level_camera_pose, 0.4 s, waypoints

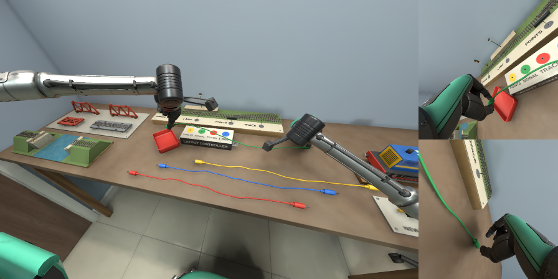R 335 378 378, 64 76 5, 5 -10 99, 12, tips 15 28 125, 15 65 125, 6 44 75, -10 40 66, -21 39 59. L -151 294 400, -38 92 4, 4 6 -100, 2, tips 12 -34 124, 16 -58 126, 7 -44 64, -10 -42 58, -21 -41 52. Base. Head 15 31. Camera 416, -4 68 73, 100 6 0
R584594344564576505505490599012t500500500i500500500m500500500r500500500l500500500 L462573350462592504504506400002t500500500i500500500m500500500r500500500l500500500 B500500500 E500500

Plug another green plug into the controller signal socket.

R584602343564577503507490599012m500501500 L462573350462592504504506400000t502492498i501507498
